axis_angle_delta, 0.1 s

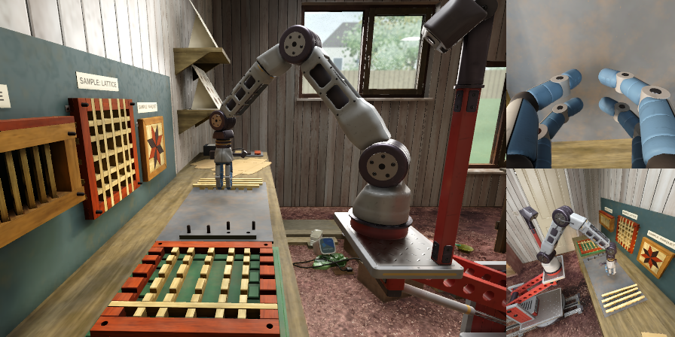R 778 -280 927, 0 1 -100, 3 100 1, 18, tips 19 -17 147, 18 17 147, -18 17 146, -18 -17 147. Camera 657 808 1245, 1 -97 -23, -100 -1 0

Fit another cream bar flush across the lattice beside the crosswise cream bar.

position: 0.1 -6.1 0.0; rotation: -0.99 -0.06 -0.14 0.3; gripper: 1.7; thumb: 0.0 0.1 0.0; index: 0.0 -0.1 0.0; middle: 0.0 0.0 0.0; ring: 0.0 0.1 0.0
